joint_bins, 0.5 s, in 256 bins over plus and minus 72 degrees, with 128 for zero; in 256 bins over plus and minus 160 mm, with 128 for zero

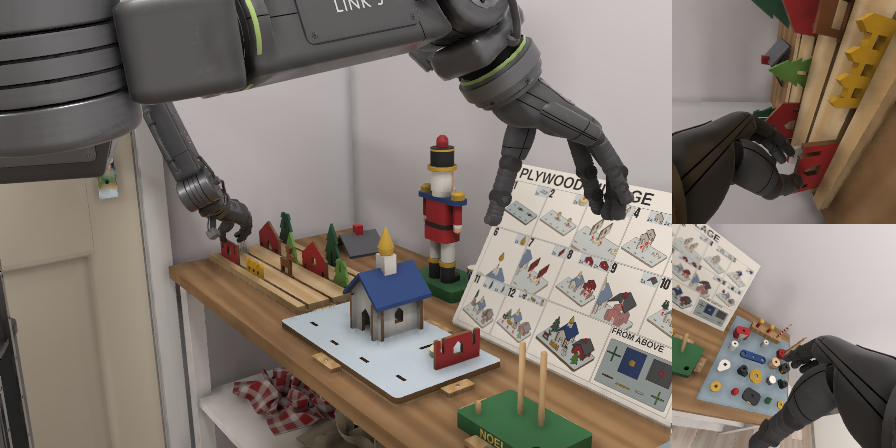R joints 64 84 -59 110 72 -63 29, 500 -400 1117, 0 0 -100, 100 0 0, 81, tips 13 -10 103, 18 89 104, 3 90 105, -11 90 102, -24 88 86. L joints 63 85 -130 104 -7 -62 95, 281 584 831, -18 61 -77, -94 -33 -3, 20, tips 13 -23 105, 20 -55 105, 6 -55 105, -8 -34 55, -18 -33 50. Torso joints 815. Base. Camera 203 -954 1280, 19 94 -27, 98 -21 -4

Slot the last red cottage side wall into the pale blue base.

128 128 128 128 128 128 128 255 128 128 128 128 128 128 128 128 128 128 128 128 128 128 128 125 124 128 125 127 128 132 63 128 128 128 128 128 128 128 128 128 128 128 128 128 128 128 128 128 128 128
